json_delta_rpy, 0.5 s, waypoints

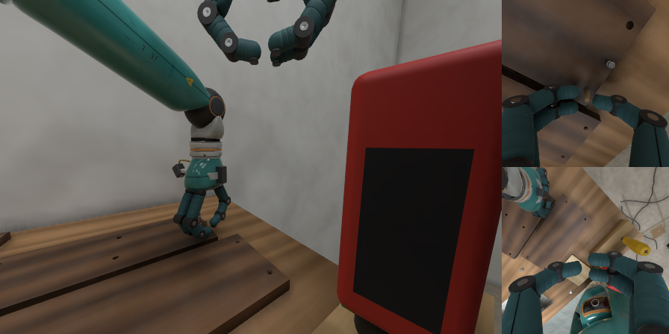R 308 -162 275, 0 -1 -100, -71 -70 1, 7, tips 0 -13 130, 12 11 130, -12 12 131. L 481 -160 25, 1 0 -100, 47 -88 0, 16, tips 0 17 129, 12 -16 130, -12 -16 130. Base. Camera 173 -52 197, 82 -56 -14, -57 -83 0

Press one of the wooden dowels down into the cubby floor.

{"right": {"position": {"x": 0.3, "y": -0.7, "z": -0.9}, "grip": 0.05, "thumb": {"thumb_x": 0.0, "thumb_y": -0.2, "thumb_z": 0.1}, "index": {"index_x": 0.0, "index_y": -0.3, "index_z": 0.1}, "middle": {"middle_x": 0.0, "middle_y": 0.2, "middle_z": 0.1}}, "left": {"position": {"x": -1.0, "y": 5.6, "z": 22.0}, "rotation": {"roll": -0.4, "pitch": 0.3, "yaw": 0.0}, "thumb": {"thumb_x": 0.0, "thumb_y": -0.4, "thumb_z": 0.1}, "index": {"index_x": 0.0, "index_y": 0.0, "index_z": -0.1}, "middle": {"middle_x": 0.0, "middle_y": -0.2, "middle_z": -0.1}}, "base": {"forward": 0.0, "left": 0.1, "turn_left": 0.0}}
